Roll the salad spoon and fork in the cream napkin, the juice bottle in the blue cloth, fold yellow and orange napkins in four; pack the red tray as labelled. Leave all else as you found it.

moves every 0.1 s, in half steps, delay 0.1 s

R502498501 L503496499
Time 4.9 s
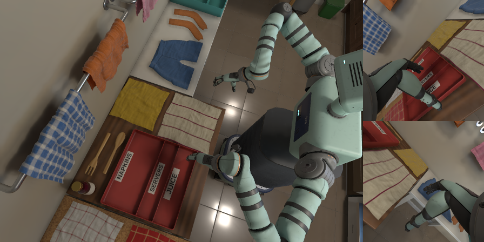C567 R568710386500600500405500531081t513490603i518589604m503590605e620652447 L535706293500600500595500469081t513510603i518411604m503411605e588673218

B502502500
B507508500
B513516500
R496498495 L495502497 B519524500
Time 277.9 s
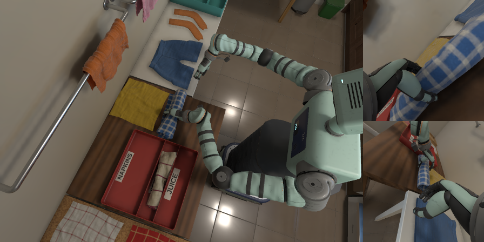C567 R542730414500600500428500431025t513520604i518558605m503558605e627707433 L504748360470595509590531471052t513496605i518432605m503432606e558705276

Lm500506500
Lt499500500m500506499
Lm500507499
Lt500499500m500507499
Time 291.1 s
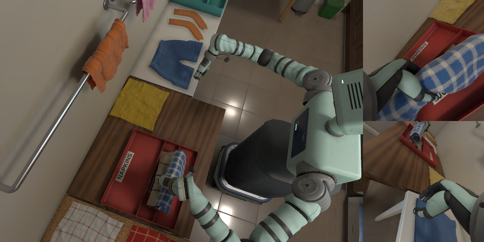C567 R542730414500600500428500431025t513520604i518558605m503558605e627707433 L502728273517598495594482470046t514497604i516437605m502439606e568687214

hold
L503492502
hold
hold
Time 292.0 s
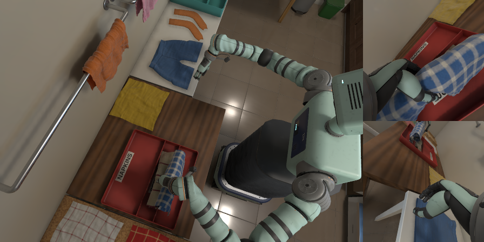C567 R542730414500600500428500431025t513520604i518558605m503558605e627707433 L503727273517598495594482470046t514497604i516437605m502439606e568687214

L508510498498500499500
L508510498499500497500
L508510498
L511508498
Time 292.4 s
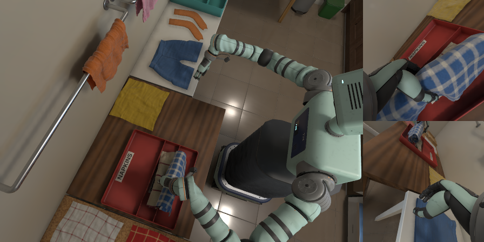C567 R542730414500600500428500431025t513520604i518558605m503558605e627707433 L504731273518598494593481470046t514497604i516437605m502439606e569688214

L511508498
L511508498
L514508497
L514508497
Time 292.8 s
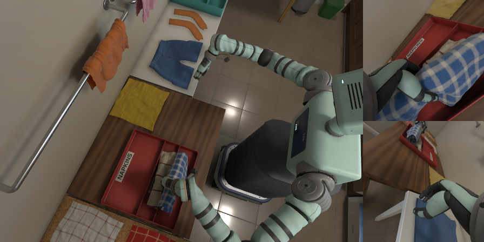C567 R542730414500600500428500431025t513520604i518558605m503558605e627707433 L505734272518598495593481470046t514497604i516437605m502439606e570689212

L512508496
L512508496
L514508497
L514506497
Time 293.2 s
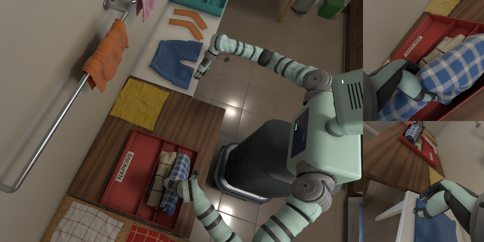C567 R542730414500600500428500431025t513520604i518558605m503558605e627707433 L508738271518598495593481470046t514497604i516437605m502439606e572690211

L513506499
L514508497
L512508496501500503500
L509508497
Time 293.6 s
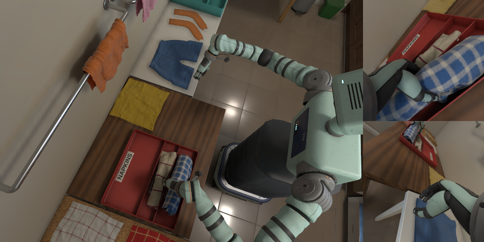C567 R542730414500600500428500431025t513520604i518558605m503558605e627707433 L510740271518598495593481470046t514497604i516437605m502439606e573691209

L508510498501500503500
L507510500501500503500
L506504499
hold
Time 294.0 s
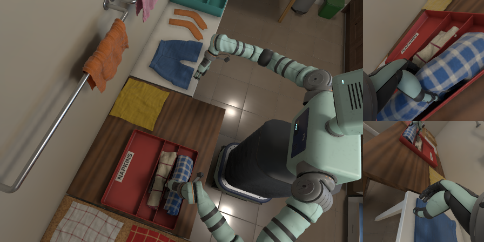C567 R542730414500600500428500431025t513520604i518558605m503558605e627707433 L512744270516599495594483470046t514497604i516437605m502439606e575692208

Lt502455488i501528491m502519493
hold
hold
hold
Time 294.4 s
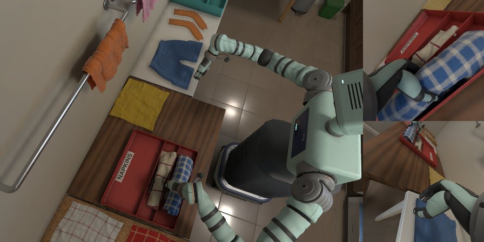C567 R542730414500600500428500431025t513520604i518558605m503558605e627707433 L512744270516599495594483470046t514496604i517437605m503438606e575692208

Lm500520493
L503496502501500503500
L503500502
L503500499
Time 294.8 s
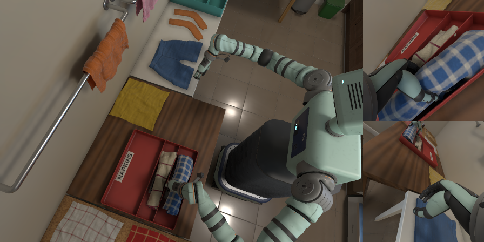C567 R542730414500600500428500431025t513520604i518558605m503558605e627707433 L512745270515599495594484470046t513496604i518437605m503438607e575693208

L503500499
L503500499501500503500
L503502499
L503502499
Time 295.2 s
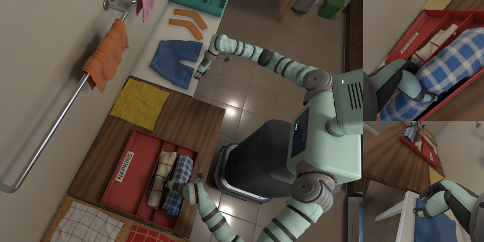C567 R542730414500600500428500431025t513520604i518558605m503558605e627707433 L512746270514599496594486470045t513496604i518437605m503439607e576693208

L502500501501500503500t503455487i499528490m501520492
L502500501i499528490m501520492
L504500501
L504498501
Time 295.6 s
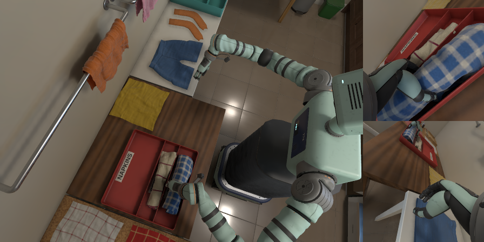C567 R542730414500600500428500431025t513520604i518558605m503558605e627707433 L512747270513599496594487470042t513493604i516438605m504440606e576694207

hold
hold
L502498501t503459489m500517494
Lt502468494i501519495m500512496
Lt501488500i501501500m500497499
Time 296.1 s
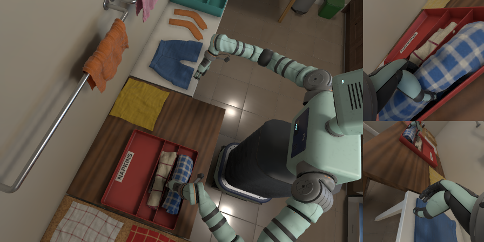C567 R542730414500600500428500431025t513520604i518558605m503558605e627707433 L512748270513599496594487470041t513493604i516438605m504440606e576695208

L503494499t500502500i501488500m500488499
Lt500504501i500487500m500487499
Lt500506500i500488499m500486498
Lt500505500i500494499m500488498
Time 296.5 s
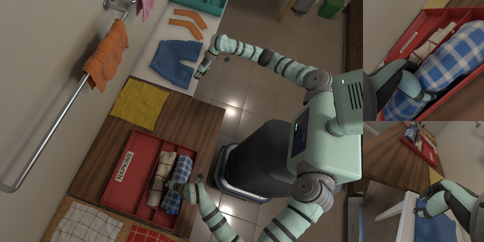C567 R542730414500600500428500431025t513520604i518558605m503558605e627707433 L512748270513599496594487470051t513494604i517429606m504431606e577695207

Lt500502500i500499500m500490499
L500498500m500490499
hold
Lt500505499i500501500m500491499
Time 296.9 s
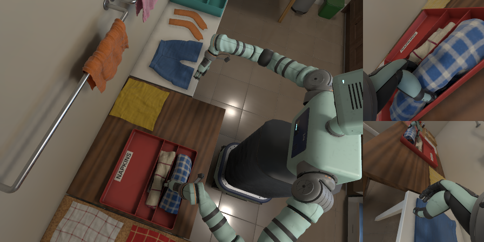C567 R542730414500600500428500431025t513520604i518558605m503558605e627707433 L512747270513599496594487470057t512494605i517423605m504426605e576694208

hold
Lt501507499
Lt501508499
Lt501509499m499492500
L502496501501500503500t501510499
Lt501511499
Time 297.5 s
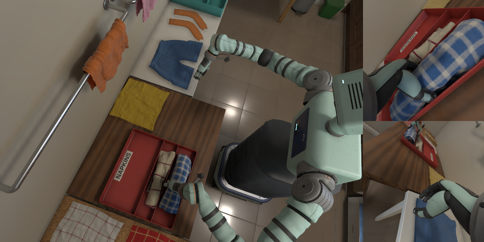C567 R542730414500600500428500431025t513520604i518558605m503558605e627707433 L512747270513599496594486470055t513492604i517424605m504424605e576694208

L503496499t501512499
L501492498t501513499
L501488498t501514499
L503486499
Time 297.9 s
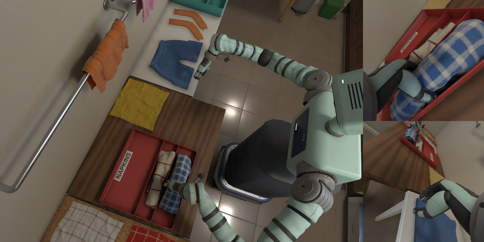C567 R542730414500600500428500431025t513520604i518558605m503558605e627707433 L512747270512599496594487470057t513493605i517424605m503424605e576694207

L503484499t500513498
L503482499t500513498m500493500
Lt499503500i500503501m501499500
Lt499493500i500507500m501505500
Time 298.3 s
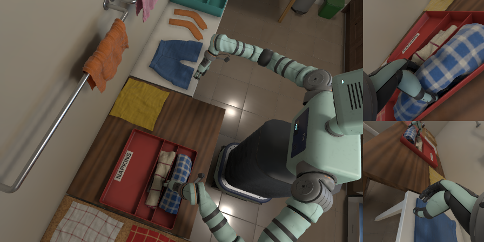C567 R542730414500600500428500431025t513520604i518558605m503558605e627707433 L512744270512599496595488470062t514498605i517424605m503421605e576693207

Lt500482500i500512500m501510500
Lt501471497i500518498m500512499
L502496501t501480498i500512499
Lt500489499i500508500m500503500
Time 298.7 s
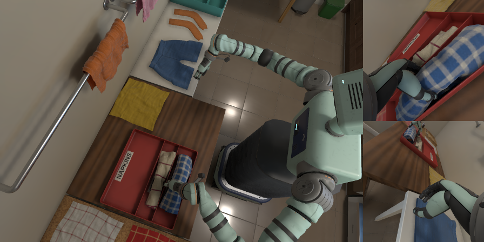C567 R542730414500600500428500431025t513520604i518558605m503558605e627707433 L512744270512599496594488470050t513492605i518429606m504429605e576693207

L502496501t500492499i500507500m500502500
L503492499t500498500i500501500m500498500
L504488498t500507500i500493500m500492500
L506482499t500510500i500490500m500490500
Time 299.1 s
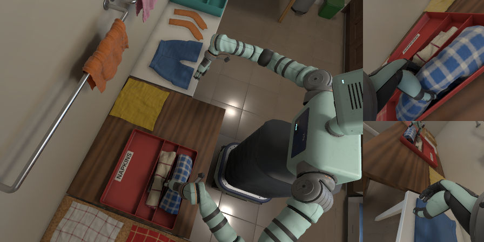C567 R542730414500600500428500431025t513520604i518558605m503558605e627707433 L512744270512599496594488470050t513492605i518429606m504429605e576692207

L504478501t500511499i500490499
L503476499t500506499i500495499
L503474499
L502472501502500504500
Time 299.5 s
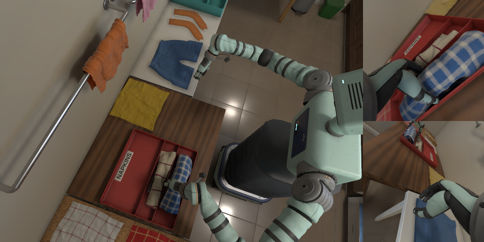C567 R542730414500600500428500431025t513520604i518558605m503558605e627707433 L512740270512599496594488470070t512502604i518419605m504419605e576690206

L501468506502500508500
L501462513502500511500
L497454519504500512500
L496450524504500512500
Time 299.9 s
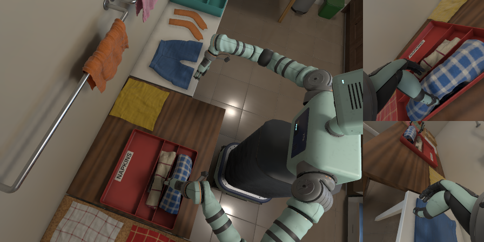C567 R542730414500600500428500431025t513520604i518558605m503558605e627707433 L512733272506600498595493470071t512502604i518419605m504419605e576687206

L497458522503500509500
L500478512
L502494501502500501500
hold
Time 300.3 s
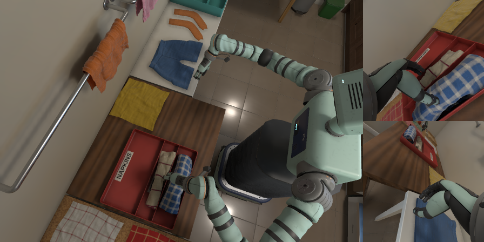C567 R542730414500600500428500431025t513520604i518558605m503558605e627707433 L511726276500600500595500469071t512502604i518419605m504419605e575686207

hold
hold
L502496501
B507500500
B520500501
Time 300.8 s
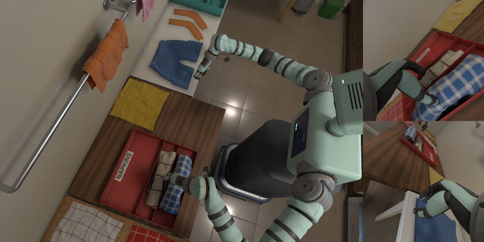C567 R542730414500600500428500431025t513520604i518558605m503558605e627707433 L511726276500600500595500469071t512502604i518419605m504419605e575686206

B533499501
B543499501
B549499501
B549499501
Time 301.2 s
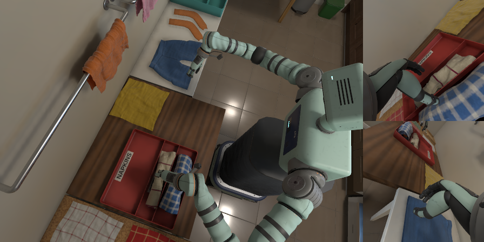C567 R530730418499600500428500430025t513520604i518558605m503558605e614707437 L499725280500600501595500470071t512502604i518419605m504419605e562686211

B543500501
B534500501
B521500500
hold
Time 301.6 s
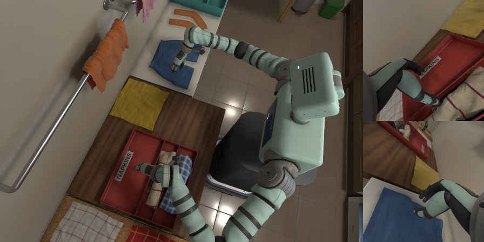C567 R510731424500600500428500430025t513520604i518558605m503558605e596707443 L479726286500600500595500470071t512502604i518419605m504419605e545685216

hold
hold
hold
hold
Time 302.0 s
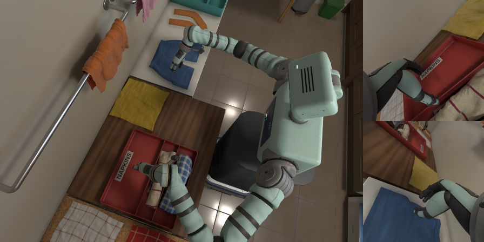C567 R510730424499600500428499430025t513520604i518558605m503558605e595707444 L479725286500600501595501470071t512502604i518419605m504419605e543685217

hold
hold
hold
hold
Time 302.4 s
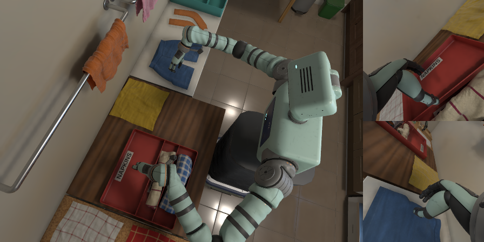C567 R509730424500600500428500430025t513520604i518558605m503558605e594707443 L478726286500600500595500470071t512502604i518419605m504419605e543686217

hold
R491498496500512500500t500496500i500504500m500504500 L494498532t500495500i500506500m500504500
R479498491499524502500 L487498563501500503500t500489500i500511500m500510500
R475498491499528502500 L485498574t500487500i500514500m500512500
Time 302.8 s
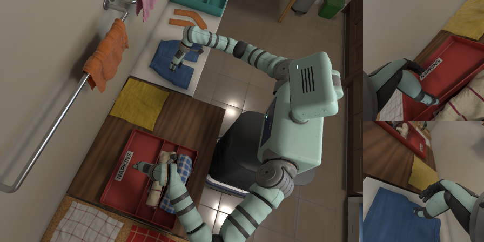C567 R509730424500600500426500433026t513520604i518559605m503559605e594707443 L478726289500600501595500470069t512501604i518420605m504420605e541687219

R476496489499528502500 L484498571501500503500t500487500i500513500m500512500
R476496486501530503500 L485500569t500494500i500506500m500510500
R476496486501530503500 L485500567501502503500t500496500i500505500m500505500
R474496485498528503500 L483500566501502506500t500497500m500504500
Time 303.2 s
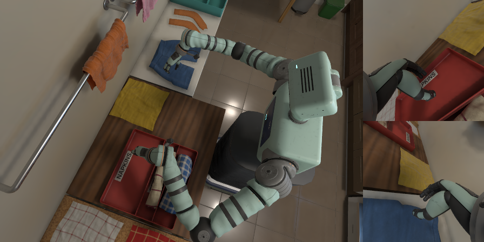C567 R502730421499600500413499451033t513517604i518562605m503562605e592708442 L474726305499600501595502470041t512488604i518435605m504434605e532693232

R472498484498528503500 L483502566t500497500
R469498485499528502500 L484504564t500497500i500502500
R469498482499528502500 L483504563501500503500t501488498i500508499m500505499
R469500482501528503500 L480504563t500498500i500501500m500501500
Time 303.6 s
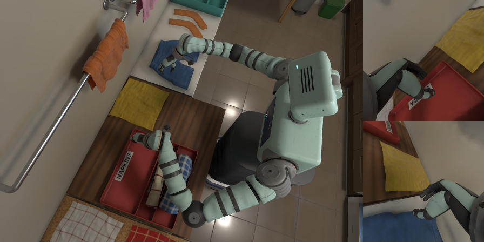C567 R495730418497600499404497471033t513517604i518562605m503562605e588708438 L469727320497600501595503469035t512485604i518438605m504437605e526696246

R465498480501528503500 L478504562t500501500i500498500m500499500
R462502475502528501500 L476508566501502503500i500496501
R457508471502526501500 L474514569
R453512469501526503500 L472518568502502501500
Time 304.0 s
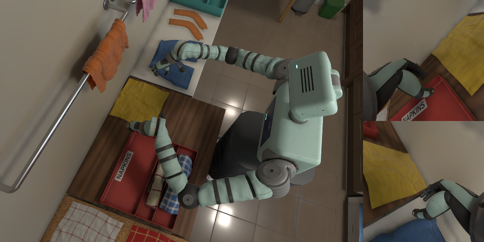C567 R487731414497600500400497493033t513517604i518562605m503562605e581708433 L464729334496600501595504469032t513482604i518438605m504438605e522697261

R453514469501528503500 L472520565502502501500
R458516470501528503500 L475520560502502501500
R463518473501528503500 L478522552502502501500
R471518479501526503500 L482522541501502503500
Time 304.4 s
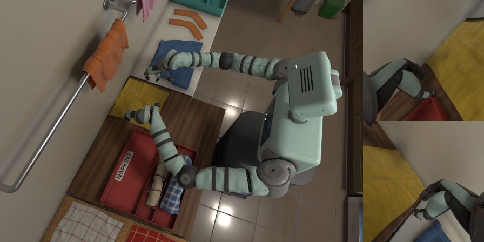C567 R476735407496600500401496514033t513517604i518562605m503562605e572707422 L457735349496600501594504467033t512483604i518438606m504437605e521697278

R479518484502524501500 L489522528501502503500
R488520490502516501500 L493522517
R493522496500508500500 L495522511
R497522498500504500500 L497524508
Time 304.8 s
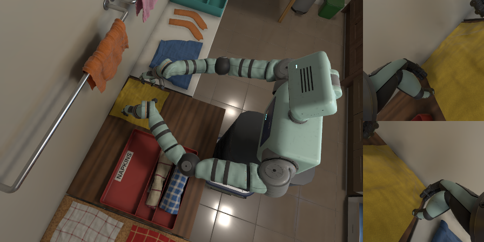C567 R470740404495600502405495531033t513517604i518562605m503562605e567706414 L454740357496600501594505466033t512483604i518438606m504437605e523697288

R498524496 L501524506502500501500
R498526496500502500500 L501526503
R499524497499504502500 L502524501
R503514499 L503512499
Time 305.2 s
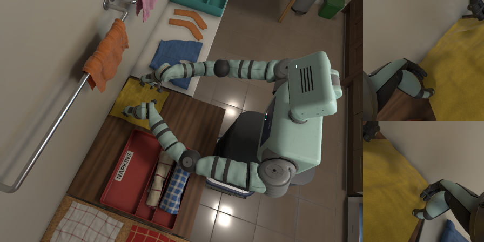C567 R469747403496600502406495533033t513517604i518562605m503562605e566707411 L453747358495600502594505466033t512483604i518438606m504437605e524699292

hold
hold
hold
hold
hold
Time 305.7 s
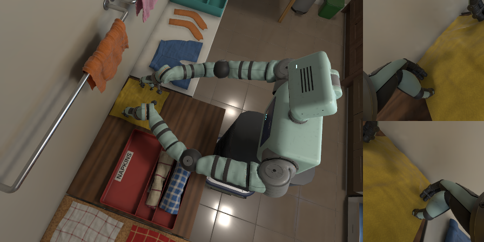C567 R469749403495600501406495534033t513517604i518562605m503562605e567708411 L453749359495600502594505466033t512483604i518438606m504437605e525699293

L504496498
L505496496
hold
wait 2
R503502499 L503502499
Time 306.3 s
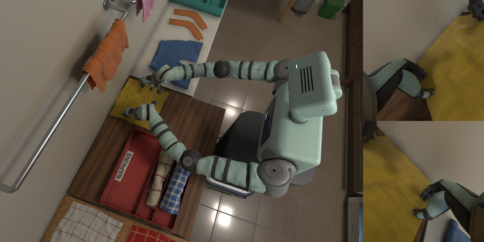C567 R469749403495600501406495534033t513517604i518562605m503562605e567708411 L453749358495600502594505466033t512483604i518438606m504437605e525700292

R503506499 L503506499
R503508499 L504508498
R503508499 L504508498
hold
